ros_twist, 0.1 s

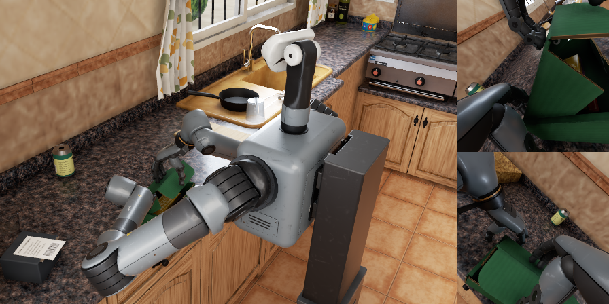R 460 -33 1046, -10 -2 -100, 97 21 -10, 62, tips 17 8 124, 27 87 125, 6 86 124, -16 86 121. L 539 74 939, 7 -9 -99, -70 71 -11, 74, tips 16 -1 124, 28 -92 125, 6 -93 125, -17 -93 121. Base. Camera -345 917 1866, 46 -73 -50, -84 -55 4

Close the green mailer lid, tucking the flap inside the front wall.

right_twist: {linear: {x: -0.001, y: -0.002, z: -0.041}, angular: {x: 0.11, y: -0.52, z: 0.00}}
right_gripper: {position: 0.060}
right_thumb: {thumb_x: 0.000, thumb_y: 0.010, thumb_z: 0.010}
right_index: {index_x: 0.000, index_y: 0.000, index_z: 0.000}
right_middle: {middle_x: 0.000, middle_y: 0.000, middle_z: 0.000}
right_ring: {ring_x: 0.002, ring_y: -0.046, ring_z: 0.000}
left_twist: {linear: {x: 0.000, y: 0.000, z: 0.000}, angular: {x: 0.00, y: 0.00, z: 0.00}}
left_gripper: {position: 0.075}
left_thumb: {thumb_x: 0.000, thumb_y: 0.000, thumb_z: 0.000}
left_index: {index_x: 0.000, index_y: 0.000, index_z: 0.000}
left_middle: {middle_x: 0.000, middle_y: 0.000, middle_z: 0.000}
left_ring: {ring_x: 0.000, ring_y: 0.000, ring_z: 0.000}
cmd_vel: {linear: {x: 0.000, y: 0.000}, angular: {z: 0.00}}
